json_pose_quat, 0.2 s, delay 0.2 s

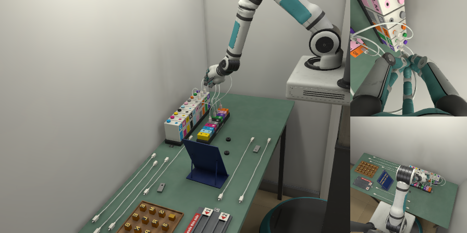R 631 -71 1064, 68 -44 -59, 10 -74 66, 5, tips 0 -9 142, 12 -4 149, 9 6 144, -8 7 143, -12 -4 149. Base. Camera -80 1467 1775, 46 -75 -48, -87 -48 -10
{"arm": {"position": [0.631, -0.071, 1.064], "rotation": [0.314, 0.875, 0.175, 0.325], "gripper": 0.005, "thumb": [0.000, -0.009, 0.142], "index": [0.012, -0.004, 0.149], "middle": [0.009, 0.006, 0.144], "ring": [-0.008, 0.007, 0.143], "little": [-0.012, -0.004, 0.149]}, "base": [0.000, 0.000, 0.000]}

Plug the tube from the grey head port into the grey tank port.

{"arm": {"position": [0.655, -0.050, 1.040], "rotation": [0.339, 0.836, 0.310, 0.300], "gripper": 0.000, "thumb": [0.000, -0.005, 0.140], "index": [-0.014, 0.004, 0.131], "middle": [-0.002, -0.002, 0.135], "ring": [0.002, -0.003, 0.135], "little": [0.012, 0.004, 0.132]}}
